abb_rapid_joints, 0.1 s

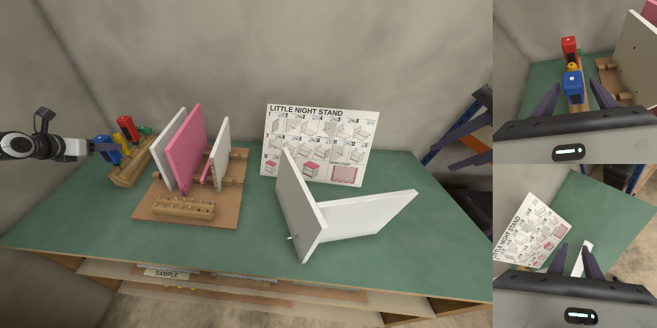R joints 89 71 -59 121 79 -104 108, 460 -362 358, 46 -14 -88, -82 -45 -36, 36. L joints -57 108 27 80 114 -10 -9, 618 562 185, 79 0 -61, 0 -100 -1, 75. Torso joints 393. Base. Head 6 43. Camera 152 8 586, 72 7 -69, 10 -100 0
T_ROB_R: MoveAbsJ [89.4,71.4,-58.6,120.8,79.0,-103.7,108.3], vmax, fine, tool0;
T_ROB_R: g_MoveTo 35.9;
T_ROB_L: MoveAbsJ [-56.7,107.8,27.2,80.0,113.9,-9.7,-8.6], vmax, fine, tool0;
T_ROB_L: g_MoveTo 74.9;
Set_torso [392.5];
Set_base [0.0,0.0,0.0];
Set_head [5.7,43.4];

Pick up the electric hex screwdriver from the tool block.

T_ROB_R: MoveAbsJ [89.4,71.5,-58.5,120.8,79.1,-103.7,108.4], vmax, fine, tool0;
T_ROB_L: MoveAbsJ [-65.2,109.3,34.7,76.3,118.5,-9.5,-13.3], vmax, fine, tool0;
Set_base [0.0,-0.1,0.0];
